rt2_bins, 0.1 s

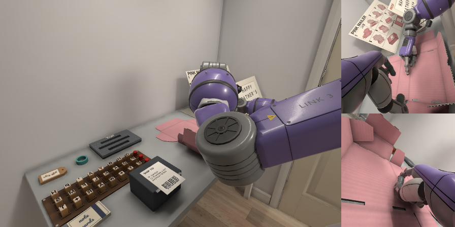R 559 -103 -16, 17 35 -92, 41 82 39, 0, tips 33 79 93, 28 112 120, 5 40 64, -10 38 59. L 501 56 157, 10 6 -99, -49 87 0, 29, tips 16 -16 107, 16 -78 107, 7 -44 74, -10 -41 66. Base. Camera 177 614 449, 62 -68 -39, -73 -68 1

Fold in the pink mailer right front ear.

0 128 134 128 128 128 128 253 128 127 128 128 128 128 128 128 128 128 128 128 128 128 128 128 128 128 178 128 128 128 128 128 128 128 128 128 128 128 128 128 128 128
